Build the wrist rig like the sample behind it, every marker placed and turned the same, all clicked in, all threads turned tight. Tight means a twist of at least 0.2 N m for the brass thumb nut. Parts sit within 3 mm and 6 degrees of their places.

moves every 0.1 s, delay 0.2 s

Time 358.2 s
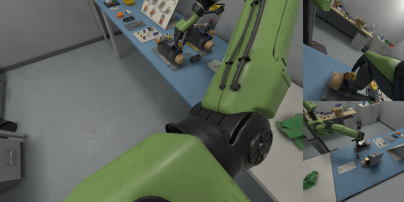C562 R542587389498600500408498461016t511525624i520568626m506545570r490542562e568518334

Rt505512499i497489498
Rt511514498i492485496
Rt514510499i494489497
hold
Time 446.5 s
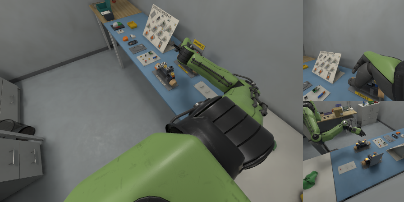C562 R547610410474573563562463569009t515530624i515564625m506543575r490540567e596588307

R525540501496485489500
R526539498496485490500
R528537495496485490500
R530535491495485490500
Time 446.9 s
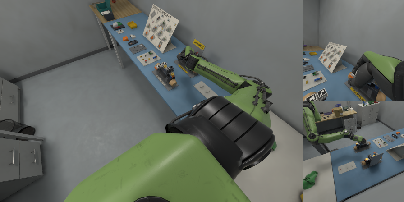C562 R556625411473580554542459581009t515530624i515564625m506543575r490540567e599585305

R531532487495484491500
R533530484495484492500
R534527481495484492500
R535524478495484492500
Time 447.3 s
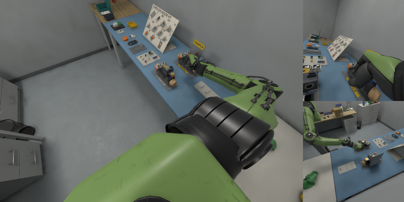C562 R570642407474587541514461591009t515530624i515564625m506543575r490540567e604580302

R536521476495484492500
R537517473494483493500
R537513470494483493500
R537509468494483494500
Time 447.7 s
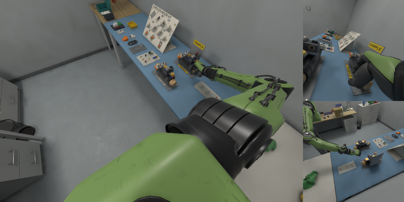C562 R583651399476592531492467594009t515530624i515564625m506543575r490540567e606577301

R537504467494483495500
R536500465493483495500
R535495464493483496500
R534491463492483497500
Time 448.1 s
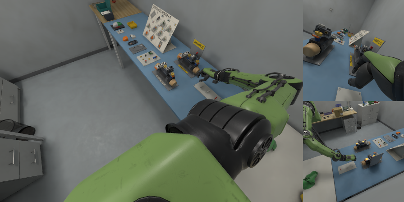C562 R599656385478596517466476591009t515530624i515564625m506543575r490540567e608572300

R533486462492483497500
R532482462492483498500
R529479462492484498500
R526481463492485498500
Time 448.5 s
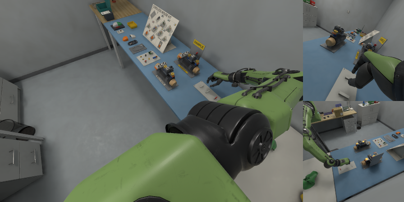C562 R616652367482598501442489580009t515530624i515564625m506543575r490540567e609566301

R522488466494488498500
R514503476497495497500
R506516488499501496500
R500520496501504496500
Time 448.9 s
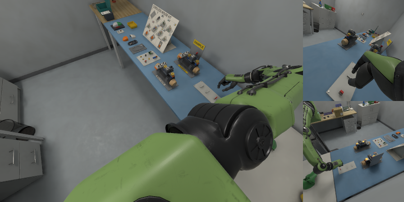C562 R627645353486598489427497568009t515530624i515564625m506543575r490540567e609564300

R499517499501504497500
R499513500501504498500
R500509500501503499500
R500505500
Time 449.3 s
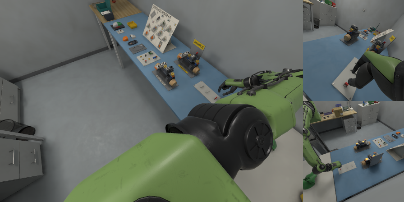C562 R627652351490599490430500571009t515530624i515564625m506543575r490540567e610565299

R500502500
hold
hold
hold
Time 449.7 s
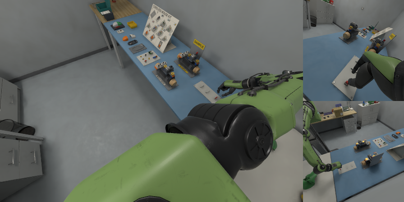C562 R627654351490599491432500573009t515530624i515564625m506543575r490540567e610566298

R500505500501503498500
R501511501502505497500
R501518501503508496500
R502523501503509495500
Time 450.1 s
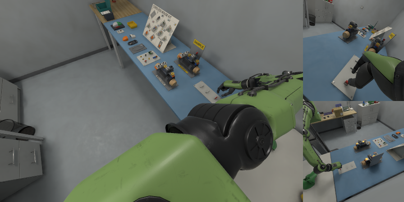C562 R628657351492599493435501576009t515530624i515564625m506543575r490540567e611567297

R501523501503509495500
R500519500503507496500
R499514500503505498500
R500511500502504498500
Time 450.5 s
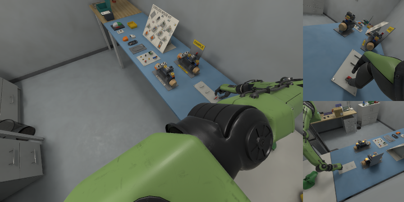C562 R628666352498600498444501583009t515530624i515564625m506543575r490540567e611570293

R500508500502503498500
R500506500501502499500
hold
R500501500
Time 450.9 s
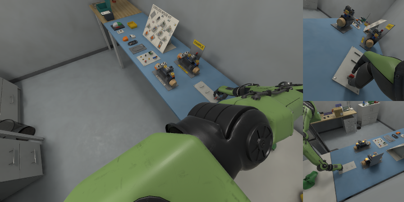C562 R628670352500600500448500586009t515530624i515564625m506543575r490540567e611572291

hold
hold
hold
hold
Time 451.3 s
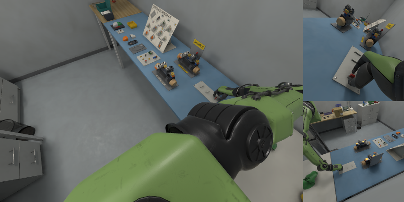C562 R628670352500600500448500586009t515530624i515564625m506543575r490540567e611572291

Rt500505500i501496500
hold
Rt500505500i500496500
Rt500504500i500496500
Rt500504500i500496500
Rt500504500i501496500
